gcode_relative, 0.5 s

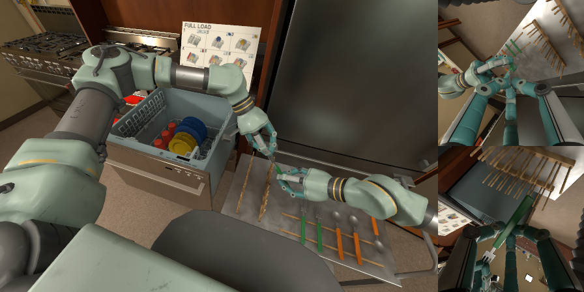R 443 -73 433, 32 72 -62, -94 33 -10, 10, tips 0 -20 147, 7 5 145, -9 5 144. L 469 -3 522, -16 -62 -77, 20 74 -64, 0, tips 0 10 147, 6 -4 147, -6 -4 146. Base. Head 20 48. Camera 100 26 920, 63 23 -74, 34 -94 0

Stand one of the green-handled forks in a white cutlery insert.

T1 G91 G1 X0.0 Y0.0 Z0.0 A0.0 B0.0 C0.0 S16.1
T1 M100 (thumb) 0.0 -17.2 7.1
T1 M100 (index) 6.0 12.3 4.7
T1 M100 (middle) -2.5 8.1 2.0
